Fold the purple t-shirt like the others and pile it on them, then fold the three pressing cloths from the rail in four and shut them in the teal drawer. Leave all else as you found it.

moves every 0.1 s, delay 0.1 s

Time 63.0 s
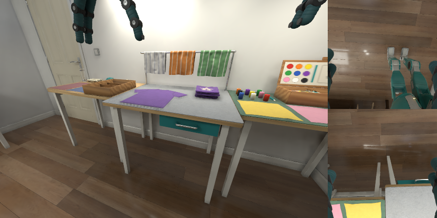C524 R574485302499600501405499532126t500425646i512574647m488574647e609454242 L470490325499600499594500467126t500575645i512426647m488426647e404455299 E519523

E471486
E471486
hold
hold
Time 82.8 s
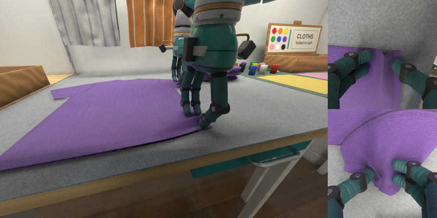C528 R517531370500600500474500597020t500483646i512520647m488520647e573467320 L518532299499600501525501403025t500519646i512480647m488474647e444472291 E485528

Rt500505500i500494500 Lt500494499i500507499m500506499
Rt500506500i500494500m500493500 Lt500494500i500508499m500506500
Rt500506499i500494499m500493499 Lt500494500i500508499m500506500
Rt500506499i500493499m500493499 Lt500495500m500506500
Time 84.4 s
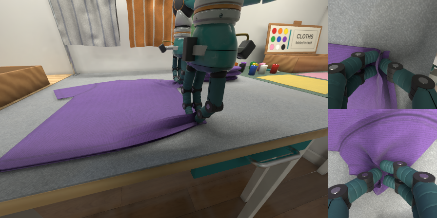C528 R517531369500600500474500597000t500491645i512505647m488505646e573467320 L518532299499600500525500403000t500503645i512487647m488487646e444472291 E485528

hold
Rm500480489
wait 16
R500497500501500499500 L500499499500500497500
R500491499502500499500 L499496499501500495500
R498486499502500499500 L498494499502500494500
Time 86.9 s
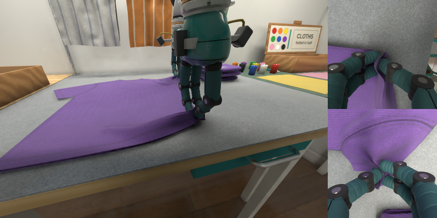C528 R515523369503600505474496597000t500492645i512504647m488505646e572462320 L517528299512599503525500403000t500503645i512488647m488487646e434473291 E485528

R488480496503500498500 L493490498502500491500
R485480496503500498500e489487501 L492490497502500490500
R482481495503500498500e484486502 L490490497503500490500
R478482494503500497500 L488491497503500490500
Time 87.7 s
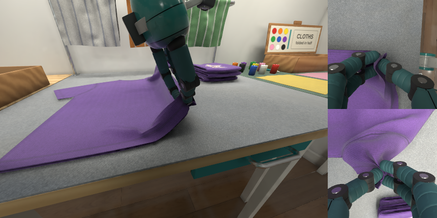C528 R499507364510599514475489596000t500492645i512504647m488505646e558454321 L509520296541590511526500403000t500502645i512488647m488487646e410478283 E485528

R475493493503500498500 L487496497502500490500
R476496493503500498500 L488498497502500491500
R478498494503501498500 L488499497502500492500
R480499495 L489500497502500493500
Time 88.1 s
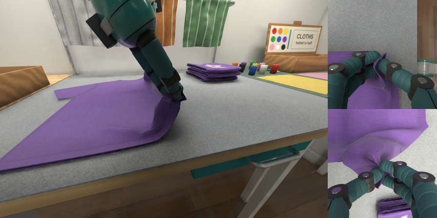C528 R489505361513597519474485595000t500492645i512504647m488505646e549453320 L503518295553583514526500403000t500502645i512488647m488487646e398483275 E485528

R481499495502500499500 L490500497502500493500e481504484
R482501495503500499500 L491500497501500494500
R485502496503500499500 L492501497501500495500
R491501498 L495501499501500496500
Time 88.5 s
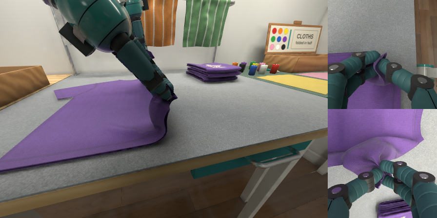C528 R481505359515596522475482595000t500492645i512504647m488505646e541453319 L499518294561578516526500403000t500502645i512488647m488487646e391485269 E485528

Re496495499
R500500500
hold
hold
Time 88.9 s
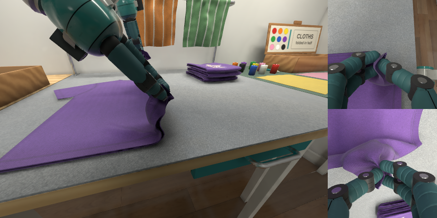C528 R479505359515596523474481595000t500492645i512504647m488505646e540452319 L499518294563576517526500403000t500502645i512488647m488487646e390485268 E485528

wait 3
R499500500 L499500500
R494501498500500499500 L496501499501500498500
R488503496501501499500 L493501498501500496500
R484505495502501499500 L491502497501500494500
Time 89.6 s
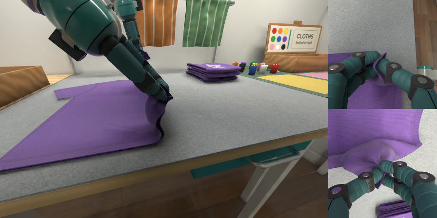C528 R477505359516596523474482595000t500492645i512504647m488505646e537452318 L497518294564575517526500403000t500502645i512488647m488487646e387486265 E485528

R482506496503500498500 L491503497502500493500
R481508495503500498500 L491505497502500492500
R480510494503500498500 L490506498502500491500
R481512495503501498500 L489507498503500491500
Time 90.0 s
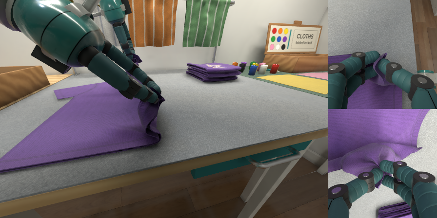C528 R470508356518595526475479594000t500492645i512504647m488505646e529454316 L494519292572567519526500403000t500502645i512488647m488487646e381490256 E485528

R481515495504501498500 L489507497503500490500
R483516495504500499500 L491508497502500490500
R486516496503500499500 L492509498502500491500
R489516497503501499500 L494509499502500492500
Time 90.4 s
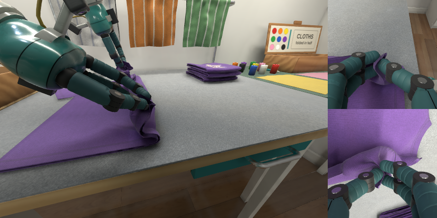C528 R463514355521593530475475594000t500492645i512504647m488505646e522457313 L490522291580556521526500403000t500502645i512488647m488487646e376492247 E485528

R491516497503501498500 L495508499502500493500
R493514498 L496507499502500494500
R495511499502500499500 L497506499502500495500
R497507499 L499504499501500497500
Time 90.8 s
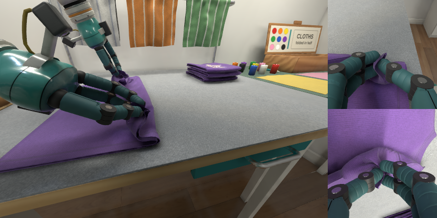C528 R459521353523591533475472593000t500492645i512504647m488505646e516462310 L488525291586546523526500403000t500502645i512488647m488487646e374496239 E485528

hold
hold
hold
R506495502499500500500 L504497501499501501500
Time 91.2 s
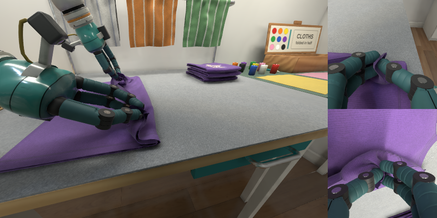C528 R458522353524591534475472593000t500492645i512504647m488505646e515462310 L488526291587544523526500403000t500502645i512488647m488487646e374496238 E485528

R512489504498500501500 L507495502499500503500
R516486506497500501500 L509494502499500505500
R517486505497500500500e516488508 L509494502498500505500
R517485505497500500500 L509493503498500505500e507495518
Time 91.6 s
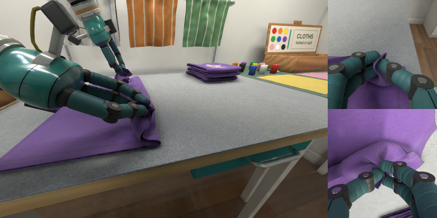C528 R464517355523592531475475593000t500492645i512504647m488505646e522458313 L491524292584550522525500403000t500502645i512488647m488487646e376495244 E485528

R519485506497500501500 L510493503498500506500
R522486507497499501500 L512494503498500507500
R524488507496499501500 L513495503498500507500
R526490508496500500500 L514495503499500507500
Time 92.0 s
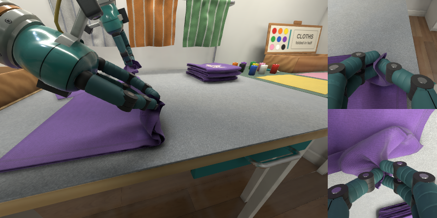C528 R473511358521594527474479594000t500492645i512504647m488505646e531455317 L496521293579558520525499403000t500502645i512488647m488487646e381494253 E485528

R527493508496500500500 L514496504498500508500
R527496508496500501500 L514498504498500508500
R528498509496500502500 L514499504498500509500
R528500508496500502500 L514500504497500509500
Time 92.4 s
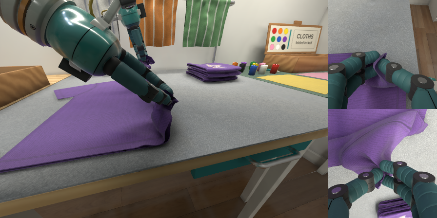C528 R485509361520596522475484595000t500492645i512504647m488505646e543454320 L502521295571568519525500403000t500502645i512488647m488487646e389492264 E485528

R527500508496500502500 L514500504497500508500
R526501508496499502500 L513501503498499508500
R524501507497499501500e522498501 L512502502499499508500
R522502506497500501500e520498500 L511502503499500507500
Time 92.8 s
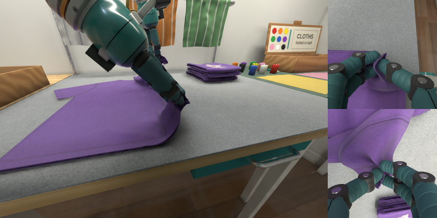C528 R497509364517597516474488596000t500492645i512504647m488505646e554454321 L507521296562577517526500403000t500502645i512488647m488487646e398489273 E485528

R520501506497500501500 L510502502498500506500
R519503506497500501500 L509503502498500505500
R517502505498500501500 L508503502499500504500
R511502503 L505502501499500503500
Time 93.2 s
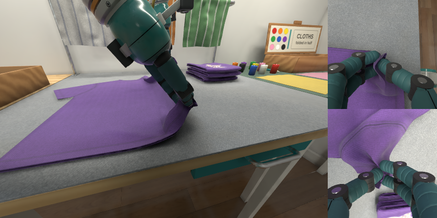C528 R505510367515598513474492596000t500492645i512504647m488504646e560455321 L511523297556581515526500403000t500502645i512488647m488487646e405487278 E485528

hold
hold
hold
hold
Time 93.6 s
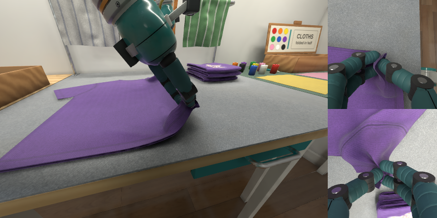C528 R506510367515598513474492596000t500492645i512504647m488504646e561455321 L511523297555582515526500403000t500502645i512488647m488487646e406487279 E485528

R499501500501500499500 L500501500501500497500
R498503499502500498500 L499501500501500495500
R497504499503501497500 L498502500501500494500
R497504499503501496500 L499502500502500494500
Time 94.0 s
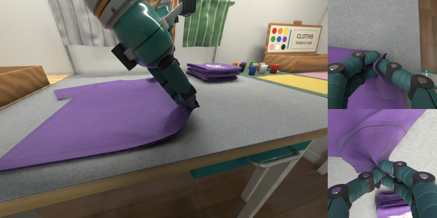C528 R505511367518597515475490596000t500492645i512504647m488504646e560455321 L511523297560579516526500403000t500502645i512488647m488487646e404489277 E485528

R497504499502500496500 L499502499502500493500
R496505499502500496500 L498502499502500493500
R494505498503501495500 L498503500502500492500
R493505498504501495500 L498502500502500491500
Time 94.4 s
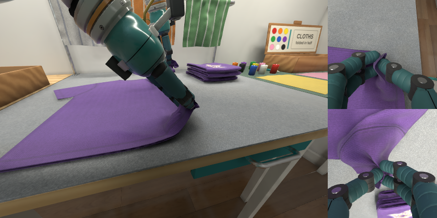C528 R503513366525595518475488596000t500492645i512504647m488504646e556456321 L511524297568571518526500403000t500502645i512488647m488487646e399494272 E485528

R492506498504501495500 L497502499502500491500
R491507498504501495500 L496503499503500491500
R490507497503501494500 L496503499503500490500
R489507497504501494500 L496503499503500490500
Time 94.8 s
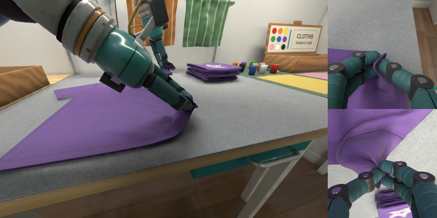C528 R500516365532592523475485596000t500492645i512504647m488504646e549457321 L509525297577560520526500403000t500502645i512488647m488487646e394500264 E485528

R487506496505501494500 L496503499503500490500
R487506496505501494500 L494502499503500490500
R485507496505501493500 L492502498502500490500
R483507495505501494500 L491503497502500490500
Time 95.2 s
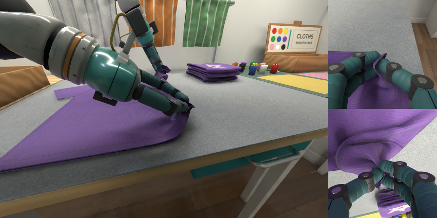C528 R494519364541586529475480595000t500492645i512504647m488504646e539459320 L507525296585548523526500403000t500502645i512488647m488487646e388504256 E485528

R482506494505501494500e470503493 L490503497503500490500
R481506495505502494500e469503490 L490503497503500490500e486496484
R481506495505502494500 L490502496502501491500e487491488
R481505495505501495500 L489502497502500492500e488490490
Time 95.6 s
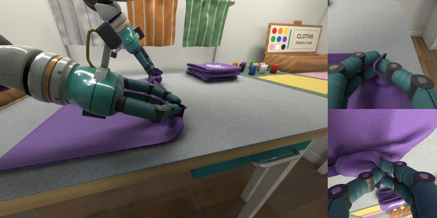C528 R486521362550580534475476594000t500492645i512505647m488504646e526461315 L503526295591534524525500403000t500502645i512488647m488487646e383503249 E485528

R481505495505501497500 L488502498501500494500e489492491
R481505495505501498500 L489501498501500496500e491493492
R482504495505501498500 L489501497501500497500
R482504494505500498500 L489501496
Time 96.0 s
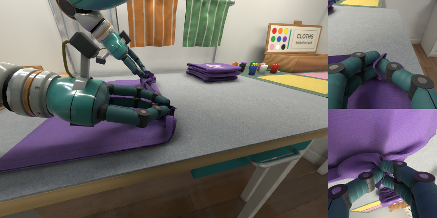C528 R478523360554575538476470592000t500493645i512505647m488504646e515464310 L498526294593527525526500403000t500502645i512488647m488487646e379500244 E485528

R482504494505500498500 L489501497500500498500
R483503495504501499500 L491501497501500498500
R489502497 L494501498e498503491
hold
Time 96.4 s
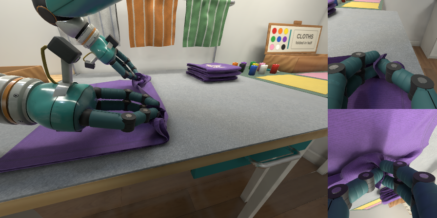C528 R472525358555572542476466591000t500493645i512505647m488504646e507467304 L494527293594525525526500403000t500502645i512488647m488487646e377503238 E485528

hold
hold
hold
R495499499501499501500 L499500499
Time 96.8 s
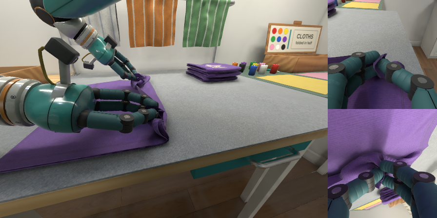C528 R472525358555572542476466591000t500493645i512505647m488504646e507468304 L494527293594525525526500403000t500502645i512488647m488487646e377503238 E485528

R490499498501499503500
R485498497501498504500 L498500498
R483497497501498505500 L498500498
R483497497501498506500 L498500498
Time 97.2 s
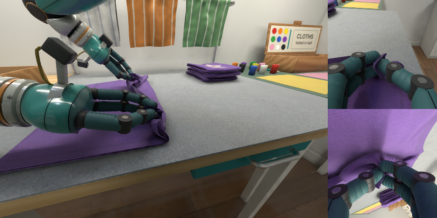C528 R466524357550574544476463590000t500493645i512504647m488504646e504467302 L493527292594525525526500403000t500502645i512488647m488487646e377503237 E485528

R484498497501498506500 L498500498
R485499497501498505500 L498500498
R488499498501498504500
R493499499 L499500499
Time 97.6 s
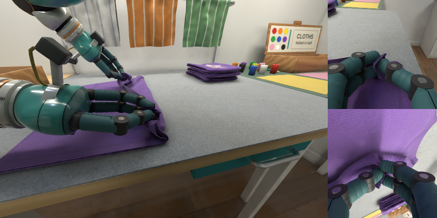C528 R460523355543577546476460589000t500492645i512504647m488504646e503466301 L493527291594525525526500403000t500502645i512488647m488487646e376503236 E485528

R498499500501500501500
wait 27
Rt500525485i500480489m500481490 Lt500475483i500522489m500520490
R500501500t500514492i500491494m500492495 L500500500t500488491i500513494m500511495
R500502500t500493499i500510499m500511500 Lt500511499i500496498m500496499
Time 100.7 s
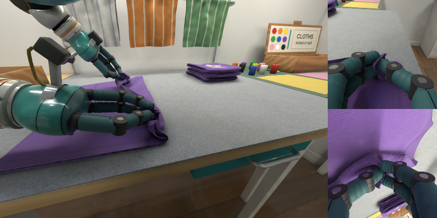C528 R459523355543577547476460588000t500492645i512504647m488504646e503466301 L492527291594525525526500403000t500502645i512488647m488487646e376503236 E485528

R500502501t500480501i500521500m500522501 L499500500t500526501i500485500m500486501
R500502501t500477501i500524500m500524501 Lt500528501i500482500m500484501
R500502500m500517501 L499500500i500485501
R500502500t500493500i500508500m500507500 Lt500508500i500494500m500494500
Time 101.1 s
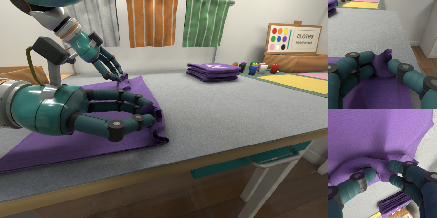C528 R459524355543577547476459588033t500474645i512524646m488524647e503467301 L492527291594525525526500403033t500526645i512475646m488475646e376503235 E485528

R500502500 L499500500
R500502500 Lm500501500
R500502500 L499501499t500495499i500503499m500504499
Lt500491498i500507499m500508499
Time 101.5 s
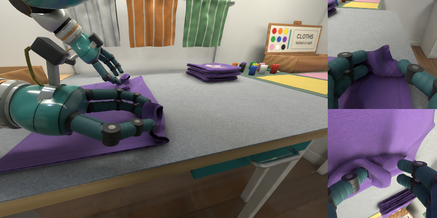C528 R459525355543577547476459588041t500470645i512528646m488528647e503467300 L492527291594525525526500403041t500530645i512472646m488472646e376503235 E485528

R500501500 L499500500t500490498i500508499m500508499
Lt500494499
Lt500498500i500503500
Lt500500501
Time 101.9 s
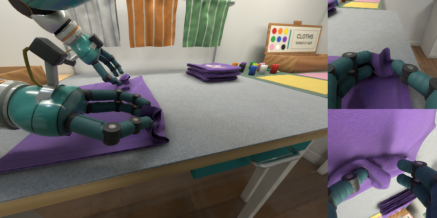C528 R459525355543577547476459588041t500470645i512528646m488528647e503467300 L491527291594525525526500403023t500520643i512479645m488480645e376503235 E485528

Lt500501501i500500501m500500501
Lt500501501
R499499499 L498499500t500502501
R496491495501499502500 L490496498499500502500
R492482491502499503500 L482492496499500504500
R491478490503499504500 L477488495499500505500t500504500i500496500m500495500
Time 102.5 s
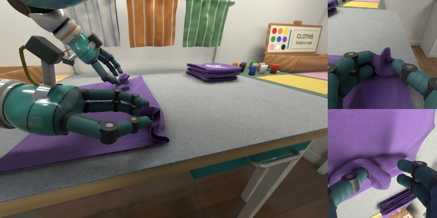C528 R458522354541578548476458588041t500470645i512528646m488528647e504465302 L488526291593527525526500403026t500522645i512479646m488480646e373499233 E485528

R491478490502498504500e507482505 L477488495498500506500t500507500i500493500m500492500
R495478491501498504500e510481507 L478487497498500507500
R499479493499498505500e511481509 L480485498498500508500
R502479493497498505500e514483510 L481484497497500510500
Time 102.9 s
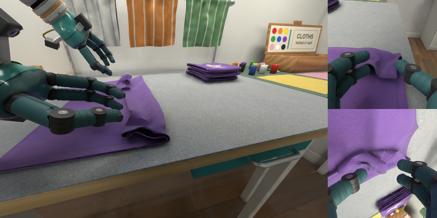C528 R455513350535579551477454586041t500470645i512528646m488528647e508457305 L479520289590536524526500403038t500529645i512473646m488473646e367486229 E485528

R503478493495498505500 L480483497496500512500
R504478493494498505500 L479482498496501513500
R505477493494498505500 L479480499497501513500
R506477493494497505500 L479480499496500514500
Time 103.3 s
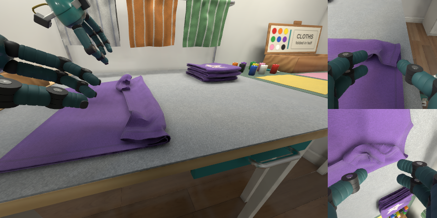C528 R456503347526584547477458588041t500470645i512528646m488528647e515451309 L469513288582553522526500403040t500529645i512472646m488472646e364470228 E485528

R507478494494497506500 L480480499496500514500
R509480495494498506500 L482479500496500514500
R511482496494498505500 L484480500496500514500
R512484497494497505500 L486481501496500513500
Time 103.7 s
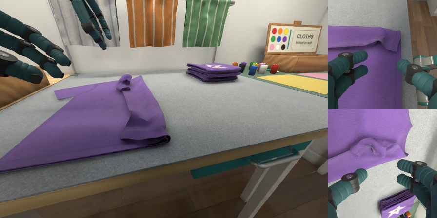C528 R459494344517590540477464590041t500470645i512528646m488528647e524446313 L461505288569570518526500403040t500529645i512472646m488472646e365460228 E485528

R514486498495498505500 L489482501497500513500
R515489499495498504500 L492482502497500512500
R515491500495498504500 L493484502497500511500
R515493501495498504500e523495506 L495486502497500510500e506491516
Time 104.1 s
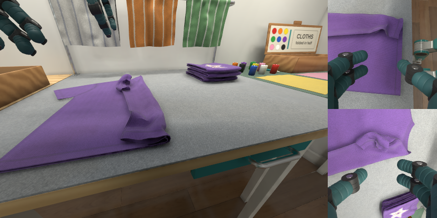C528 R465488343509594534476469592041t500470645i512528646m488528647e534445316 L455497288554583515526500403040t500529645i512472646m488472646e366455233 E485528

R516494501496498504500e523496505 L497487503497500509500e507491516
R517495501496499503500 L498487503497501508500
R515498502496499503500 L499489503498501508500
R509498502 L500493502499500505500
